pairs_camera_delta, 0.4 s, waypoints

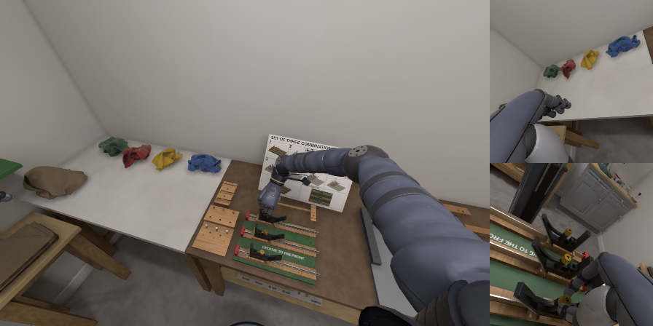R 104 212 750, -6 77 64, -52 52 -68, 3, tips 17 34 124, 17 58 126, 6 45 63, -10 43 56, -22 42 51. L -437 101 284, 0 74 68, 24 66 -71, 96, tips 15 12 123, 21 -106 124, 4 -106 125, -13 -107 122, -28 -104 102. Base. Camera 745, 0 -74 -68

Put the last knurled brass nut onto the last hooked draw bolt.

R: position x=+2 y=+0 z=+2 rotation rx=-0.1 ry=+30.1 rz=+27.9 grip=-3 thumb thumb_x=+2 thumb_y=+15 thumb_z=-5 index index_x=+2 index_y=-15 index_z=-6 middle middle_x=+0 middle_y=+0 middle_z=+0 ring ring_x=+0 ring_y=+0 ring_z=+0 little little_x=+0 little_y=+0 little_z=+0 | L: position x=+0 y=+0 z=+0 | base forward=+0 left=+0 turn_left=+0.0
